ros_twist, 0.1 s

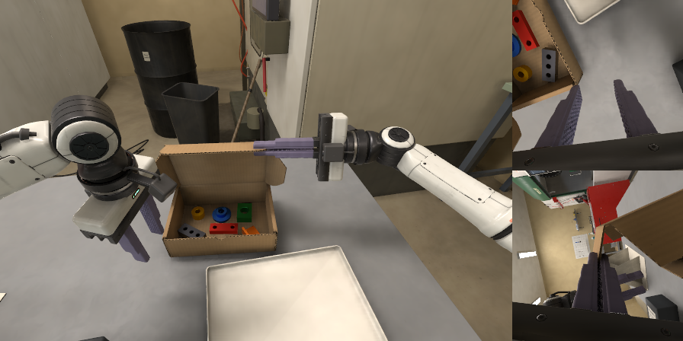R 560 -94 247, 26 96 -7, -32 1 -95, 2. L 452 138 136, 11 2 -99, -93 37 -9, 46. Base. Head -10 40. Camera 153 -15 534, 76 -13 -64, -17 -98 0

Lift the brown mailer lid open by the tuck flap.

right_twist: {linear: {x: 0.126, y: 0.005, z: 0.022}, angular: {x: -0.07, y: 0.62, z: -0.12}}
right_gripper: {position: 0.000}
left_twist: {linear: {x: 0.082, y: -0.138, z: -0.026}, angular: {x: 0.42, y: -0.04, z: -0.30}}
left_gripper: {position: 0.046}
cmd_vel: {linear: {x: 0.000, y: 0.000}, angular: {z: 0.00}}
head: {pan: 0.00, tilt: 0.00}
